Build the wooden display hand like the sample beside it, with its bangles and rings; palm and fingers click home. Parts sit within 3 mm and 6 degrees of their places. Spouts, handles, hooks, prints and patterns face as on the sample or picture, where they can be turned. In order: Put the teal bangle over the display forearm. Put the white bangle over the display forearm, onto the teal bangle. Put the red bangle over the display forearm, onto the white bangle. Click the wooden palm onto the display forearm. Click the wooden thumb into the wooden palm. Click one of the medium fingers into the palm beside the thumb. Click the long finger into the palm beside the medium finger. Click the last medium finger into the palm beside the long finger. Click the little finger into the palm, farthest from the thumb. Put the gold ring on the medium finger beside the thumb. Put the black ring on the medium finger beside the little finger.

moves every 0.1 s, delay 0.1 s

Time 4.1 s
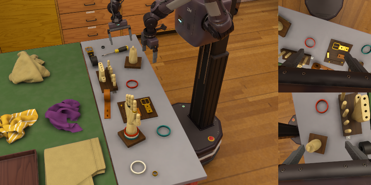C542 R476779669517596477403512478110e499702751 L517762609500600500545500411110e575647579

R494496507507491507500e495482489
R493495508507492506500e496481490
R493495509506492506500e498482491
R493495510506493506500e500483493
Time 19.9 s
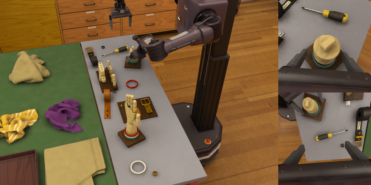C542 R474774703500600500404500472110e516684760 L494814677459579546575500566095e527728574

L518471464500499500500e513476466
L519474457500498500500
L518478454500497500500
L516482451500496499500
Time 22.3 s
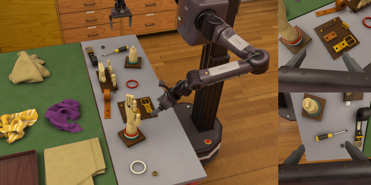C542 R474773703500600500404500472110e516684760 L525797543442578521533500594099e636716538

L505503446499492500500e494499496
L504503447500493500500e491500495
L501502446500493500500e485499491
L498503446499493499500e480498490
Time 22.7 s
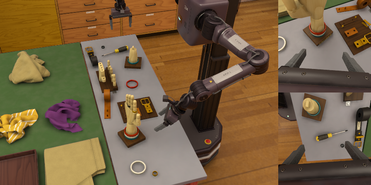C542 R474773703500600500404500472110e516684760 L527799518440578514522500597099e634716537

L493503447499493500500e474498486
L488503449500493500500e468498486
L479502453500494500500
L469502458499495500500
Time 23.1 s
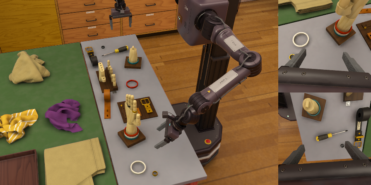C542 R474773702500600500404500472110e516684760 L525801494439579508512499599099e623715531

L463506465499496500500
L460511471499496500500
L466521479
L476529486
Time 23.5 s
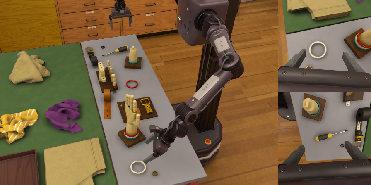C542 R474773702500600500404500472110e516684760 L509804477439579504506499600099e600714526

L489527494
L497519500
L501508502
hold
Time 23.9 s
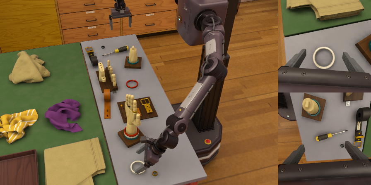C542 R474773702500600500404500472110e516684760 L502815472439579503505500600099e586720527

hold
hold
hold
L501499501
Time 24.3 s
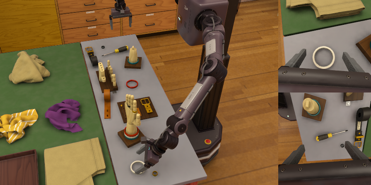C542 R474773703500600500404500472110e516684760 L502815473439579503505500600099e586721527

L501501501
L501505501
L500511501
L499516501
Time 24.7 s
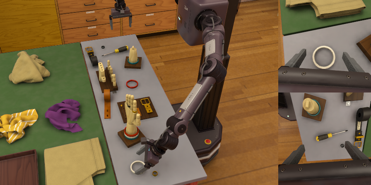C542 R474773702500600500404500472110e516684760 L502817472439579503505500600099e585722527

L500516501
L501511502
L501505502
hold
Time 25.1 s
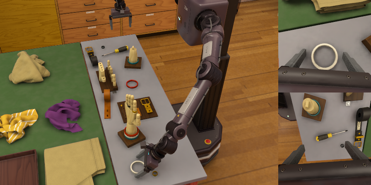C542 R474773702500600500404500472110e516684760 L502824472439579503505500600099e582727528

hold
L501498501500500501468
hold
L501499500
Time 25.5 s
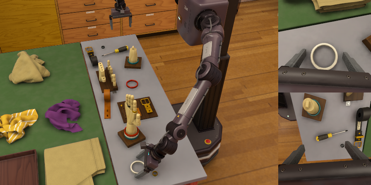C542 R474773703500600500404500472110e516684760 L502824473438578503505500600099e582728529

hold
hold
hold
hold
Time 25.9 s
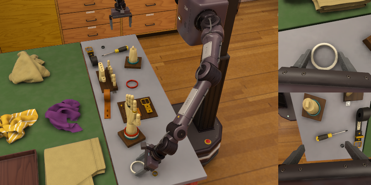C542 R474773702500600500404500472110e516684760 L502825472438578503505500600072e581728529

hold
L501499502500500500494
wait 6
L500492501
L501483501
L503471502
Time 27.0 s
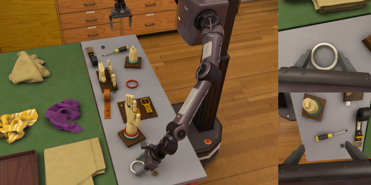C542 R474773702500600500404500472110e516684760 L502824472438578503505500600072e582727528

L507463506
L518462513
L529466522500502500500
L537476530500503500500
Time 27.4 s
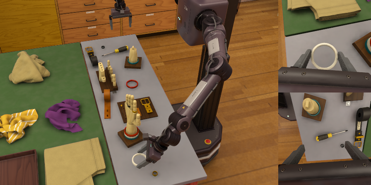C542 R474773702500600500404500472110e516684760 L505810475438578503505500600072e594716526

L539487536500504500500
L533492542500506500500
L524494549501507500500
L515494553501507500500
